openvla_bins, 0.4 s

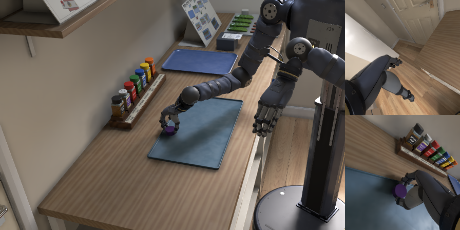R -7 60 1738, 6 84 55, -77 -30 56, 37, tips 16 23 123, 24 75 125, 6 74 125, -10 40 64, -21 39 58. L 285 19 1181, 7 84 54, 71 -42 56, 96, tips 15 12 123, 21 -106 124, 4 -106 125, -13 -107 122, -28 -104 102. Base. Camera 1882, -7 -84 -54

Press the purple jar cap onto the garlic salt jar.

127 113 118 128 128 128 57 127 120 134 128 130 129 128 129 130 128 128 124 129 129 126 128 128 128 128 128 128 255 128 128 128 128 128 128 128 128 128 128 128 128 128 128 128 128 128 128
